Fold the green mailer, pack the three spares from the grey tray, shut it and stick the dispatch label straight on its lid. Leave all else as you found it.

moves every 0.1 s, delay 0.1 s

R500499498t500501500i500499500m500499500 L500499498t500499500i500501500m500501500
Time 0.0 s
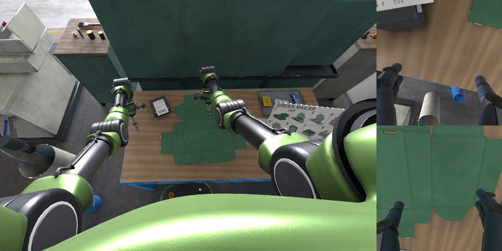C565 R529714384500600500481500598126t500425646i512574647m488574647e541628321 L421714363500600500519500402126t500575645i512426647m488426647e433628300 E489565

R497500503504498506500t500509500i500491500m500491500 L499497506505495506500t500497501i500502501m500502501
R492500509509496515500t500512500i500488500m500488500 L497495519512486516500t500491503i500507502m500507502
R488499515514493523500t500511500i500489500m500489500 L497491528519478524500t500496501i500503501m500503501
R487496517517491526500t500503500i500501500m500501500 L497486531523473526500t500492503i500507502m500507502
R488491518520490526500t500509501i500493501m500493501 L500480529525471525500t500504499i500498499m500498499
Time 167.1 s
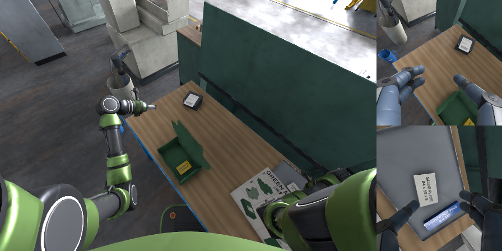C558 R658721289532594515585465539072t500455646i512544647m488544647e577654254 L446660379512576563599493490051t500535645i512466647m488466646e441654268 E500558

R500546498491500519500
R500540499492500518500
R500533499493500515500
R499522499495500511500t500508500i500492500m500492500
R497511498497500507500t500512500i500488500m500488500
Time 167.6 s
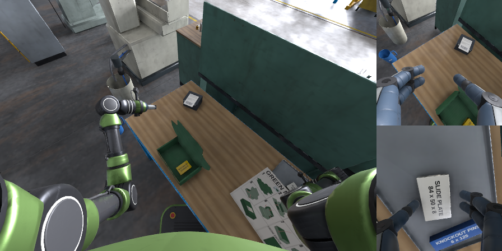C558 R658739289507600503591493542072t500455646i512544647m488544647e596646262 L446660379512576563599493490051t500535645i512466647m488466646e440654268 E500558

Rt500512500i500488500m500488500
Rt500501500i500493500m500493500
R499500499t500501499i500500499m500500499
Rt500507498i500496499m500497499
Rt500515496i500492498m500493498
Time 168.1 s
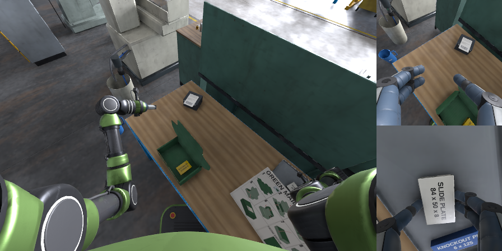C558 R657741289502600501591498542054t500463645i512534646m488534646e604641266 L446660379512576563599493490051t500535645i512466647m488466646e440654268 E500558

Rm500491499
R500493499501500497500t500516497i500487498m500488498
R499483499503500493500m500487498
R497473500505499489500
R494461504507495484500
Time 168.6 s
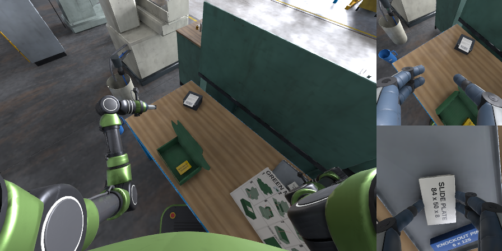C558 R657740289505600502591495542051t500466644i512534646m488534646e600644264 L446660379512577563599493490051t500535645i512466647m488466646e440654268 E500558

R490451511508488481500
R483447522507478479500
R477448533505469479500
R467457543500462481500
R459467548496457484500
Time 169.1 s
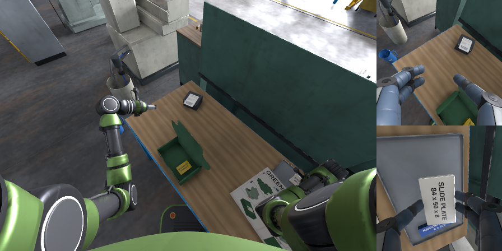C558 R653720297530594517571466562051t500466645i512533646m488534646e576654256 L446660379512576563599493490051t500535645i512466647m488466646e440654268 E500558

R451478550491454488500
R447486549487454491500
R443493547484454493500
R439497543483454495500
R436500538482455496500
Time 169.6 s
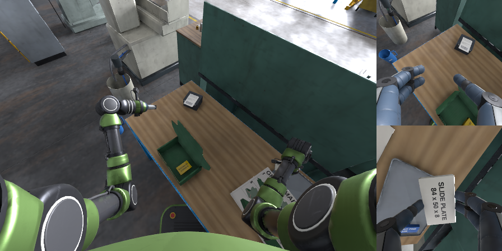C558 R632713318530592523513472595051t500466645i512533646m488534646e564656254 L446660379512576563599493490051t500535645i512466647m488466646e440654268 E500558

R433501532482455497500
R430503522482457498500
R428504512484458499500
R427505500486461500500
R428506489489463501500
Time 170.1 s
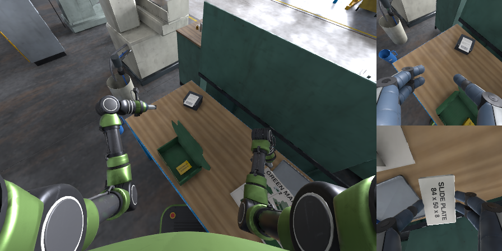C558 R606714328523596516457495590051t500466645i512533646m488534646e559656253 L446660379512577563599493490051t500535645i512466647m488466646e440654268 E500558

R430506479493465502500
R432507471495467504500
R434508464497469505500
R436508460498471507500
R439508457499472508500
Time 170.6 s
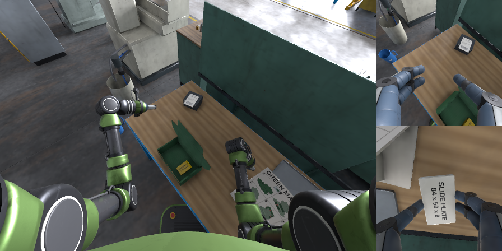C558 R574718319512598513416503555051t500466645i512534646m488534646e557656237 L446660379512576563599493490051t500535645i512466647m488466646e441654268 E500558

R440507456499472509500
R440506456499472509500
R439505457499473510500
R437502460500473510500
R435500465500473510500
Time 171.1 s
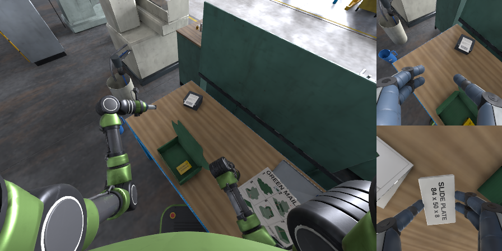C558 R551720304498599514402495521051t500466645i512534646m488534646e567653220 L446660379512576563599493490051t500535645i512466647m488466646e441654268 E500558

R432495476501472508500
R430491488501473507500
R430486503501474505500
R431483517501476502500
R435482531501478499500
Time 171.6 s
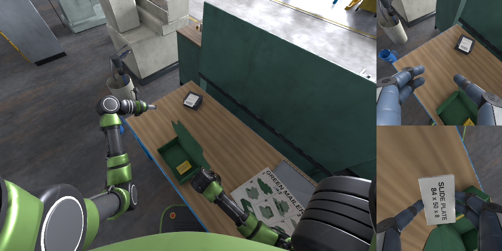C558 R521718296483598510403486478051t500466645i512534646m488534646e576653226 L446660379512576563599493490051t500535645i512466647m488466646e440654269 E500558

R439483541500481497500
R444486549499482495500
R448489555499484493500
R453494559498485492500
R457499562498487491500
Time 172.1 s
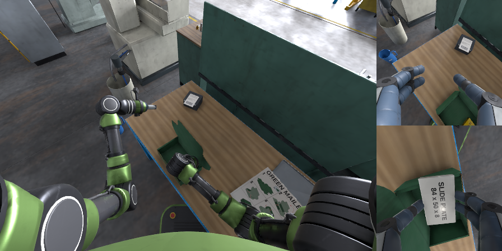C558 R497713314488599505412492453051t500466645i512534646m488534646e557657245 L447660379512576563599493490051t500535645i512466647m488466646e441654268 E500558

R460507562497488491500
R464512559497490491500
R475510542498493494500
hold
hold
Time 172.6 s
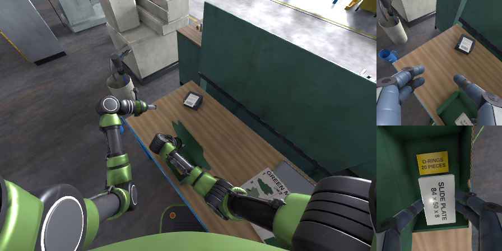C558 R482717336500600499420499440051t500466645i512534646m488534646e533651267 L447661379512577563599493490051t500535645i512466647m488466646e441654267 E500558

hold
hold
R501499499
hold
R500510503
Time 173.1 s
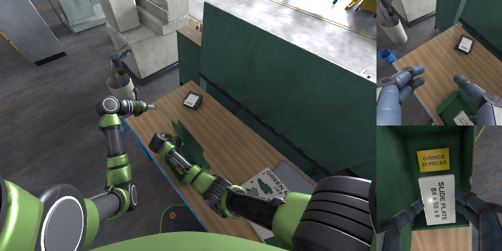C558 R482717338500600500420500440051t500466645i512534646m488534646e531650269 L447660379512576563599493490051t500535645i512466647m488466646e441654268 E500558

R500528507
R501545509
R501554507
R501551503
R501541500
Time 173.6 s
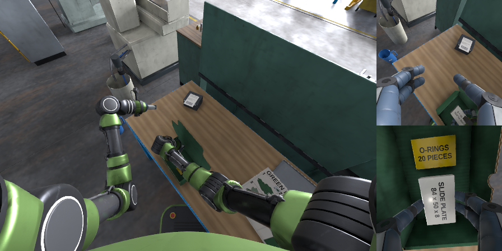C558 R482732340500600500420500440051t500466645i512534646m488534646e527647273 L447660379512576563599493490051t500535645i512466647m488466646e441654268 E500558

R501527499t500507499i500493499m500494499
R501514498t500499500i500499500m500499500
Rt500499500i500502500m500502500
Rt500498500i500503500m500503500
Rt500497500i500504500m500504500
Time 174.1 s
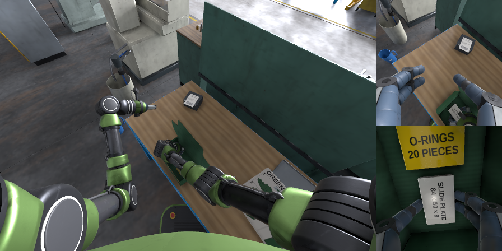C558 R482741340500600500420500440054t500463645i512535646m488535646e523644277 L447660379512576563599493490051t500535645i512466647m488466646e441654268 E500558

Rt500497500i500504500m500504500
Rt500497500
Ri500502500m500502500
Ri500502500
hold
R501487499m500501500
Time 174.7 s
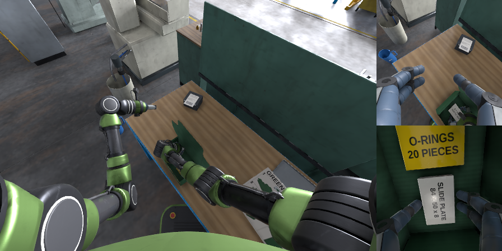C558 R482742340500600500420500440062t500460645i512539646m488539646e523644277 L447660379512576563599493490051t500535645i512466647m488466646e441654268 E500558

R501465498
R504449491501498501500t500505500i500495500m500495500
R510444478504495504500
R517447465506492507500i500495500
R526456449506491511500t500504500i500495500m500496500
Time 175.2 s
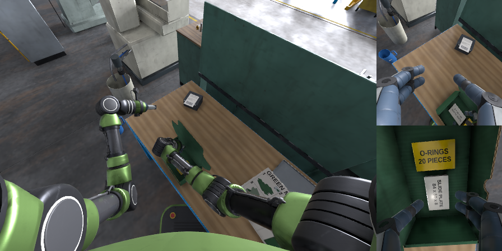C558 R482728338498600502421500439057t500463645i512537646m488536646e531649269 L447661379512576563599493490051t500535645i512466647m488466646e441654268 E500558

R534466436506491514500t500504500i500497500
R541478427504493513500t500502500
R547486425502497511500t500505500i500496500m500496500
R553493428499502508500t500500501i500499500m500500501
R559499434497507505500m500499500
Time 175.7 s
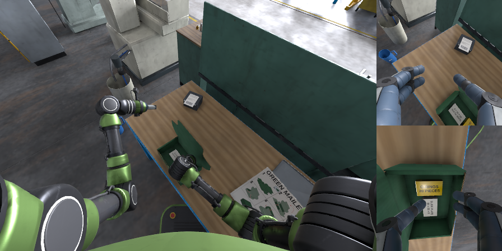C558 R497715311480598508429491430046t500468645i512532647m488532646e560657243 L446660379512576563599493490051t500535645i512466647m488466646e441654268 E500558

R567503447496512503500t500498500m500501500
R575505462495515501500
R580505483496517498500
R581504502496518495500
R578502521498519493500
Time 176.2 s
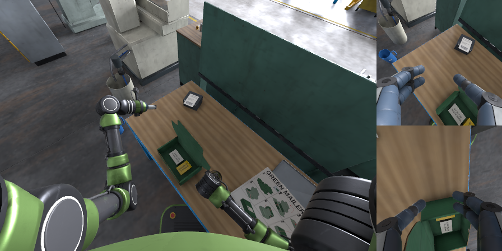C558 R526716295479597507417486445048t500467645i512532647m488532647e581650221 L446660379512576563599493490051t500535645i512466647m488466646e440654269 E500558

R575501536500520492500
R570498548502520491500
R566496556503520491500
R563494561503519492500
R563493562503518493500
